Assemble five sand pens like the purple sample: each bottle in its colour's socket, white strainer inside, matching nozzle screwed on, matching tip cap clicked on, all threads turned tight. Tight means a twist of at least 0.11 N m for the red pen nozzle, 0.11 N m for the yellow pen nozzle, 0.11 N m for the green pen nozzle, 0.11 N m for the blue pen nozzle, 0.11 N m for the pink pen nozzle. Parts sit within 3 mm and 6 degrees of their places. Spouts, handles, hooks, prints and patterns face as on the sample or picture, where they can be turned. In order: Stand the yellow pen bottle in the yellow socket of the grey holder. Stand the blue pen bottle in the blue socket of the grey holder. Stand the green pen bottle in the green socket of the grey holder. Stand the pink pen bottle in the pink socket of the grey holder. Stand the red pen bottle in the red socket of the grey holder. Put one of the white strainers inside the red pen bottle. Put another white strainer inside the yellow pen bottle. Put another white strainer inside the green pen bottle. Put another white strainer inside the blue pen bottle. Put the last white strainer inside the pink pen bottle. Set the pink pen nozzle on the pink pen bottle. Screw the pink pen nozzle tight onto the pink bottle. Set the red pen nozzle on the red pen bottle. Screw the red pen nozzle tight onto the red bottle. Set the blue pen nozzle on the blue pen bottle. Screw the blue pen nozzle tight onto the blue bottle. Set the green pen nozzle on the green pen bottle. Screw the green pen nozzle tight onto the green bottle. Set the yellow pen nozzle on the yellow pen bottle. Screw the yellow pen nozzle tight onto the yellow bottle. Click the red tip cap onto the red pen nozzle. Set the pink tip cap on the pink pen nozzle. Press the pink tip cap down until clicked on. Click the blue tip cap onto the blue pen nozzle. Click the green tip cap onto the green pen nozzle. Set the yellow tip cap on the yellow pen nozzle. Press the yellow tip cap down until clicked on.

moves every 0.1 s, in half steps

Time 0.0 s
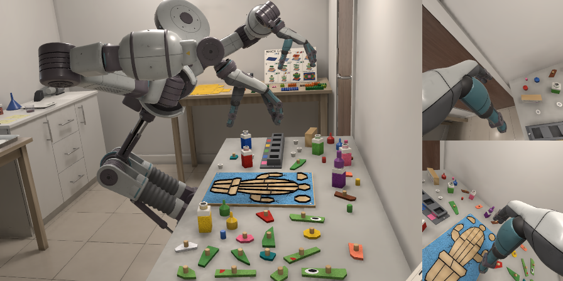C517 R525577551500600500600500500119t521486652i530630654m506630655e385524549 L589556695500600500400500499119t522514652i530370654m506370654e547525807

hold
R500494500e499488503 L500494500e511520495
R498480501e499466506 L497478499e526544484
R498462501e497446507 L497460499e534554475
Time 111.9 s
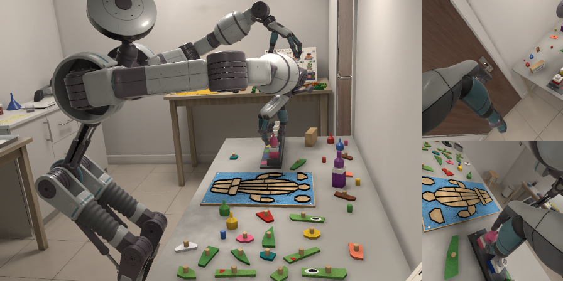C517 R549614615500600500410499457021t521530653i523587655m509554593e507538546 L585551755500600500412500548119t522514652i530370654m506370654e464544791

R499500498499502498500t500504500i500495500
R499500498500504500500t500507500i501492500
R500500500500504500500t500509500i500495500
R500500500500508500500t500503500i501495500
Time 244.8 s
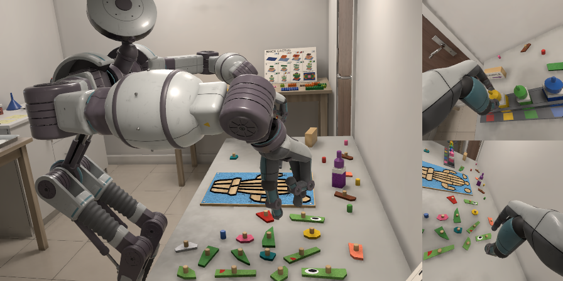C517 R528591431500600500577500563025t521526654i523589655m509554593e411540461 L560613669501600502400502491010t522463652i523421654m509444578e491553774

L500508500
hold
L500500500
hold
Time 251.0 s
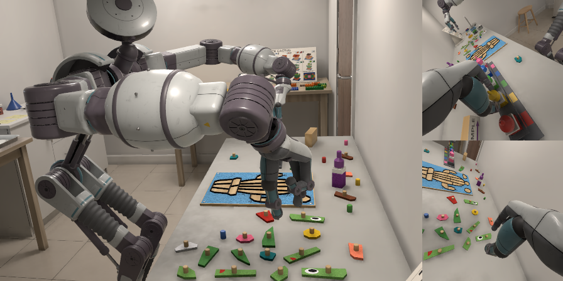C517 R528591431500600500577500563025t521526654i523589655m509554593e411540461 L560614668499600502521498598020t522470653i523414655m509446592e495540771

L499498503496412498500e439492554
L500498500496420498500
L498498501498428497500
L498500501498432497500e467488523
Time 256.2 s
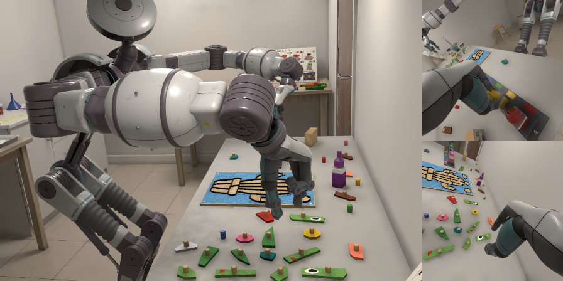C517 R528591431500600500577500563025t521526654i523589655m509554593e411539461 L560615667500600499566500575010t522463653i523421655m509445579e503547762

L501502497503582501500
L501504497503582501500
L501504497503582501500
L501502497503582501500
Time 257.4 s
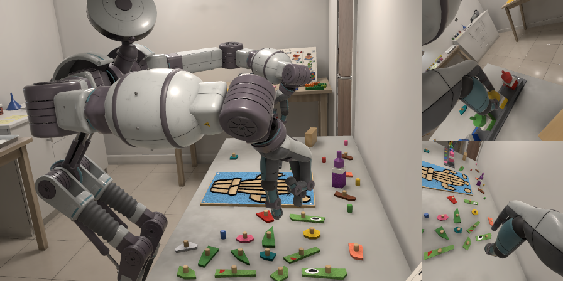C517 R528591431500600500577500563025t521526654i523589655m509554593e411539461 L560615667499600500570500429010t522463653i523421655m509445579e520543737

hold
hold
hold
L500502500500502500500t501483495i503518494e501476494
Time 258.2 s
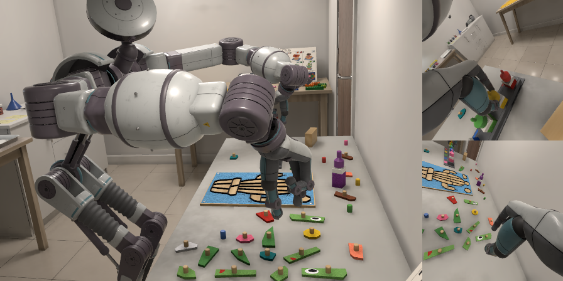C517 R528591431500600500577500563025t521526654i523589655m509554593e411540461 L560615667499600500567501426013t522465653i523419655m509445579e521539736

L502498499500494500500t500501500
L500500500499456498500t500503500i499497500e499504503
L501498497499416498500t500505500i499495500m500501506
L503498501499392498500m500500507e486512530
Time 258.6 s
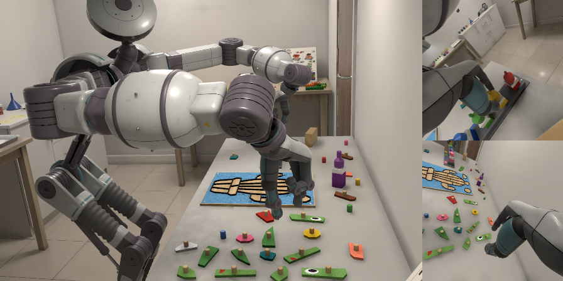C517 R528591431500600500577500563025t521526654i523589655m509554593e411539461 L560615667501600500585500447018t521468653i523416655m509445580e520540737

L503498501498388501500t500502500i500498500m500500507
L503498501498388501500m500500507e467510558
L501498502498390501500m500501506
L502498503497390499500e449506578
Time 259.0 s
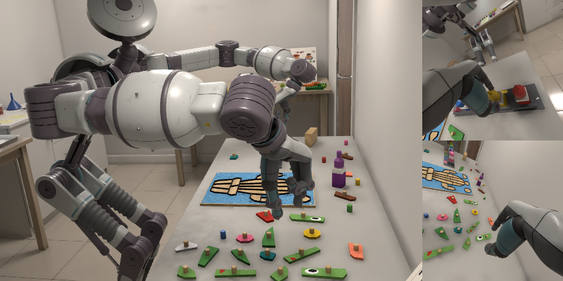C517 R528591431500600500577500563025t521526654i523589655m509554593e411540461 L560615667501600501598499520021t521471653i523413655m509446590e515542747

L502500503497390499500m500500503
L502498503497388499500e432504589
L499500503496388500500e427498587
L501498502494390499500
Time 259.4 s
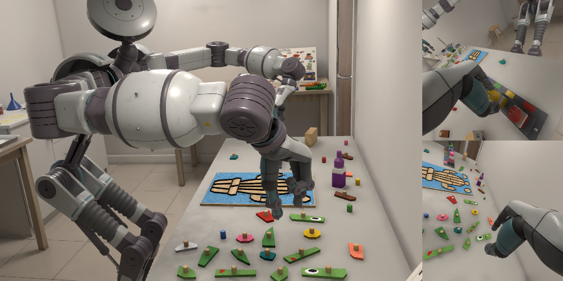C517 R528591431500600500577500563025t521526654i523589655m509554593e411539461 L560615667500600502557498582021t521471653i523413655m509446592e503542763

L499498503496392498500
L499498503496400498500e425492569
L499498503496410498500
L498498501496420498500
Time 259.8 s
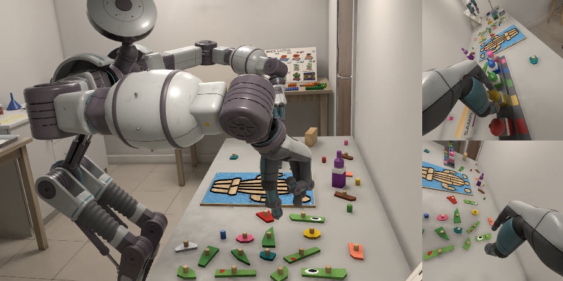C517 R528591431500600500577500563025t521526654i523589655m509554593e411540461 L560615668499600502491498600021t521471653i523413655m509446593e489541776

L499498498496426498500
L500500500498432497500e467488523
L498500501499434498500
L498498501499436498500e483484510
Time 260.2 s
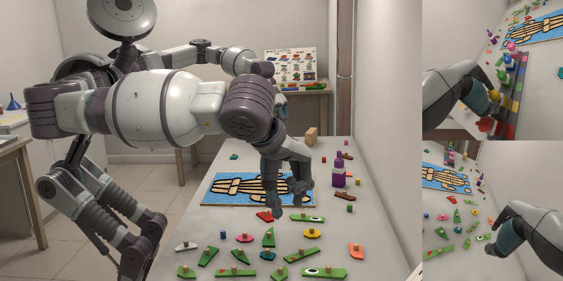C517 R528591431500600500577500563025t521526654i523589655m509554593e411539461 L560615668499600501446499584021t521471653i523413655m509446593e482539781

L497500499499436498500
L499498498501436497500e500490500
L499500498501432497500
L500500500501426497500
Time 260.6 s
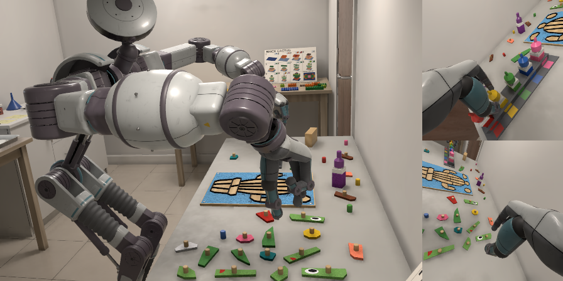C517 R528591431500600500577500563025t521526654i523589655m509554593e411540461 L560615668499600500415499552021t521471653i523413655m509446593e482537781

L500498500501420497500e535492474
L499500498502412499500
L499500498502402499500e573484436
L498502497502396499500
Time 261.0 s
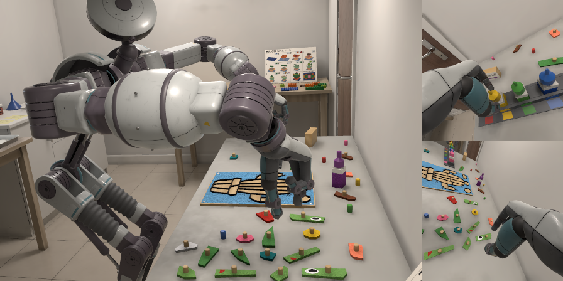C517 R528591431500600500577500563025t521526654i523589655m509554593e411540461 L560615668499600499400499495021t521471653i523413655m509446593e491536773

L499500498502392499500e589482408
L498500497503390501500
L499498498504390502500e583494398
L500498496506420501500
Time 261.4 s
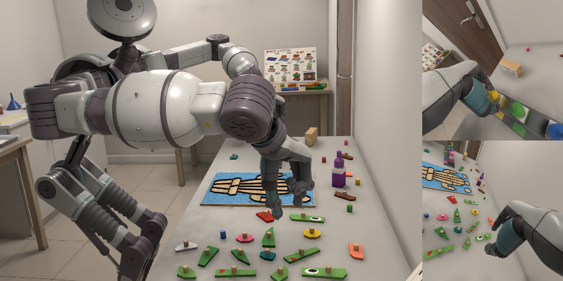C517 R528591431500600500577500563025t521526654i523589655m509554593e411540461 L559615668500600498431499428021t521471653i523413655m509446593e507534756

L501500497506462501500
hold
hold
hold
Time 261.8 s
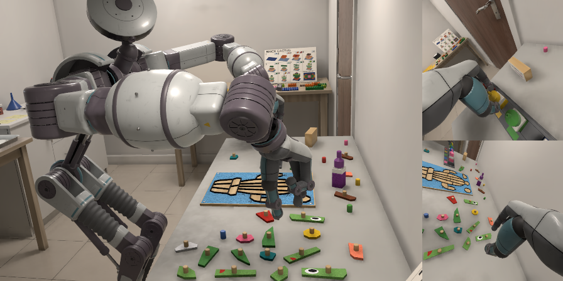C517 R528591431500600500577500563025t521526654i523589655m509554593e411539461 L560615668500600500444500417021t521471653i523413655m509446593e511535751

Lt500499500i500503500
L499500498500502500500t500495500i500505500
L498500501500504500500t500492500i500505500
Lt500496500i501506500
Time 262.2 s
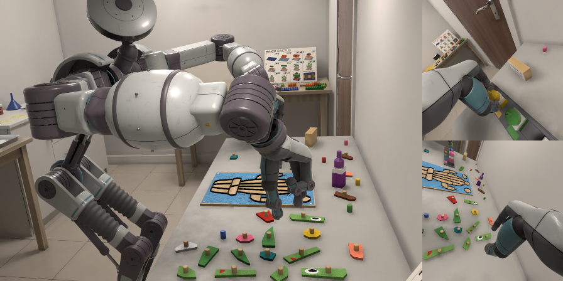C517 R528591431500600500577500563025t521526654i523589655m509554593e411539461 L559615668500600500442500418015t522466653i523417655m509446593e511535751

L501500502500510500500t500497500i500503500
L500500500500536500500t500495499i501508498m500500499
L500502500500564500500t502483495i503518494m500500496
L499502503500578500500t503472491i505528490
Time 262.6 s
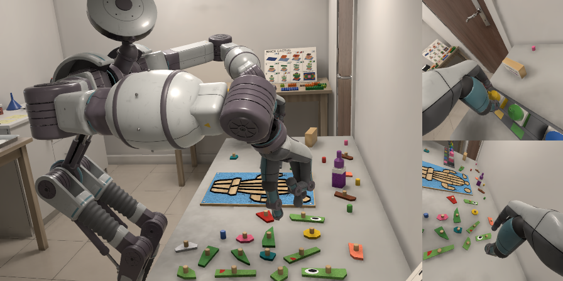C517 R528592431500600500577500563025t521526654i523589655m509554593e411540461 L560615668500600501426500433011t522465653i523420655m509446591e507535757

L499502503498580501500t503472490i505528489m500500496
L501504502498582501500t503472490i505529489m500500496
L501504502497582499500m500500496
L500502500497582499500m500500496
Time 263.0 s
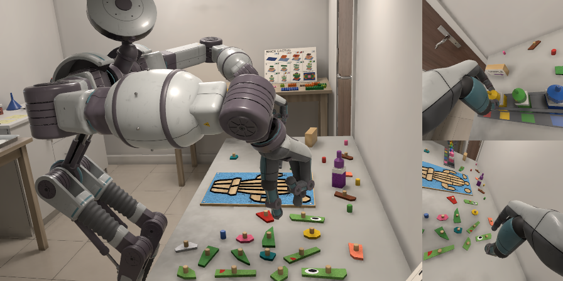C517 R528591431500600500577500563025t521526654i523589655m509554593e411539461 L560615668500600501402500483010t522463652i524421654m509446586e495538770

L501504502497580499500m500500496
L501502502498580501500
L501502502498580501500m500500496
L500504500497582502500
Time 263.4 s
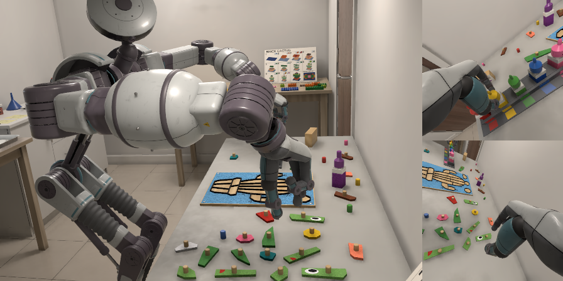C517 R528591431500600500577500563025t521526654i523589655m509554593e411540461 L560615668500600502407499537010t522463652i524421655m509446581e484540779

L500504500497582502500
L502502499497580502500m500499498
L503502501498580501500
L503502501498580501500
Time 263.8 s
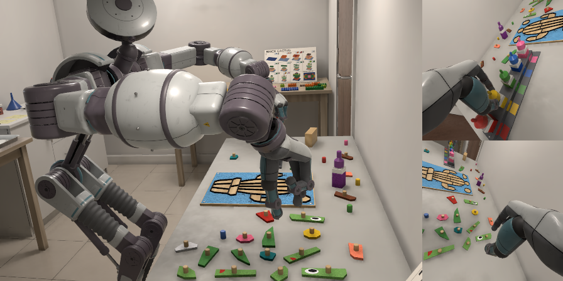C517 R528591431500600500577500563025t521526654i523589655m509554593e411539461 L560615668500600501441499580010t522463652i524421655m509445578e482541781

L502502499498582501500
L502504499499582503500
L501504497499582503500
L502502499499580503500
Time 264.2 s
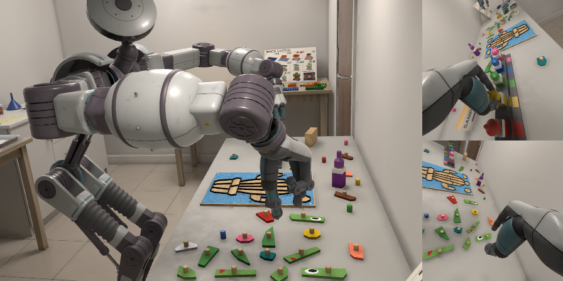C517 R528591431500600500577500563025t521526654i523589655m509554593e411539461 L560616668501600500492500600010t522463652i524421655m509444578e488544777

L501504497501580502500
L501504497501580502500
L501502497502580503500
L501502497502572503500
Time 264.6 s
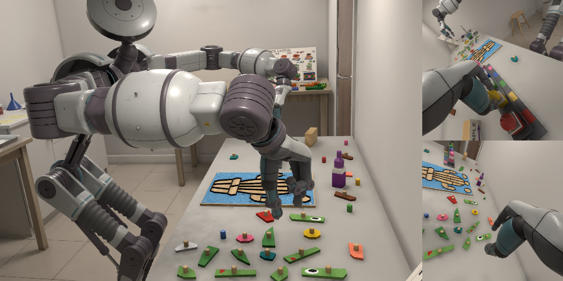C517 R528591431500600500577500563025t521526654i523589655m509554593e411539461 L560616668501600499539500592010t522463652i524421655m509444578e498548768

L501504497503558501500
L499504498503550501500
L498502501503546501500
L500502500503548501500
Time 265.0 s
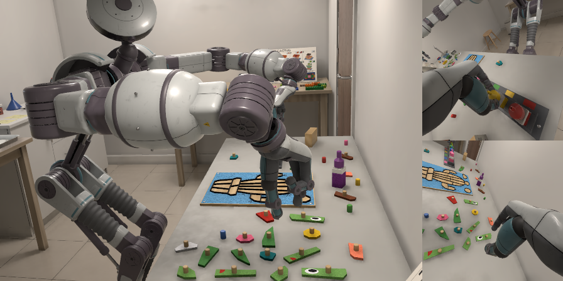C517 R528591431500600500577500563025t521526654i523589655m509554593e411539461 L560616667500600499575500567010t522463652i524421655m509444578e506549759

L502502499503546501500
L499504498503546501500
L499502498503546501500
L500502500503548501500
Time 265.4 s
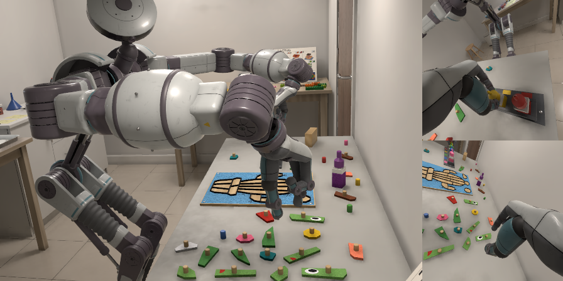C517 R528591431500600500577500563025t521526654i523589655m509554593e411539461 L560616667500600500590500543010t522463652i524421655m509444578e511550752

L500502500502546499500
L500504500502546499500
L500502500502546499500
L500502500503546501500
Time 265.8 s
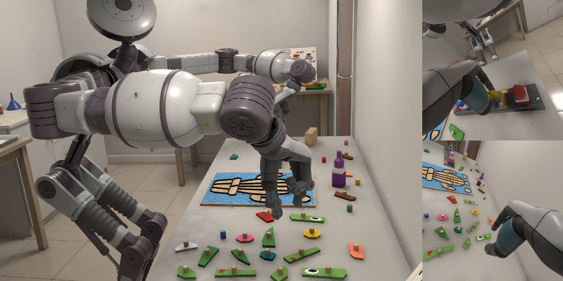C517 R528591431500600500577500563025t521526654i523589655m509554593e411539461 L560616667500600500599500512010t522463652i524421655m509444578e515551746

L500504500503546501500
L500504500502546499500
L500502500502546499500
L499502503500546500500
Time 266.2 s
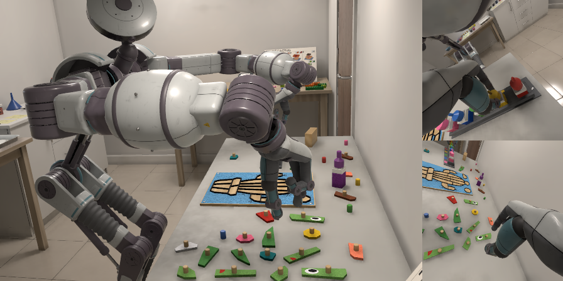C517 R528591431500600500577500563025t521526654i523589655m509554593e411539461 L560616667500600500598500481010t526463652i523421654m509444578e518551742

L501504502500546500500
L501502502502538499500t497473491
L501502502502528499500
L501502502500496500500t493473491
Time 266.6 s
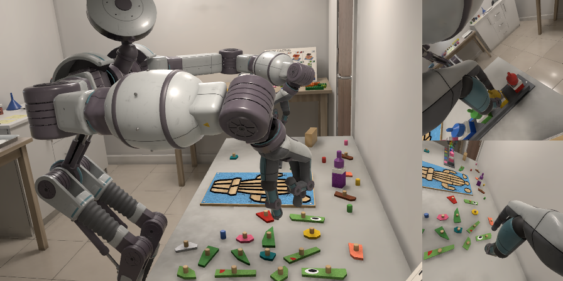C517 R528591431500600500577500563025t521526654i523589655m509554593e411539461 L559616667500600500589500455010t529463652i523420654m509444578e519550739

hold
hold
hold
hold
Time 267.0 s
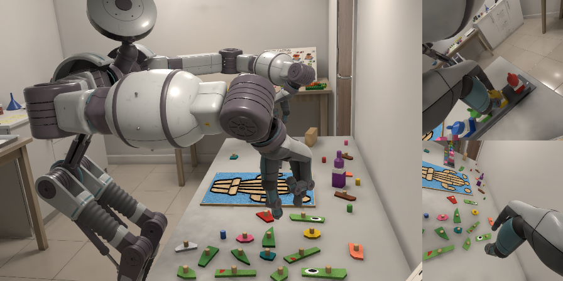C517 R528591431500600500577500563025t521526654i523589655m509554593e411539461 L559616667499600499591500459010t528463653i523420654m509444578e519550740

L501502502500502500500t496480494i504523493
L501502502500504500500t498493498i501508498
Lt500501500i500499500
L500502500500504500500
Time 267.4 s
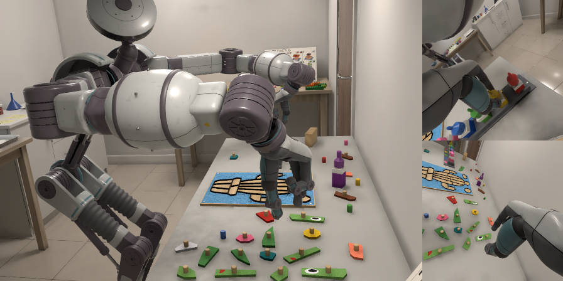C517 R528591431500600500577500563025t521526654i523589655m509554593e411539461 L559616667499600499591500457012t529464653i523419655m509444578e519550739

Lt499501500
L500498500i500500499
L500478500500498500500t499503500i500498500e498476504
L502456499500496500500t497507500i499494500m500501504e500456500
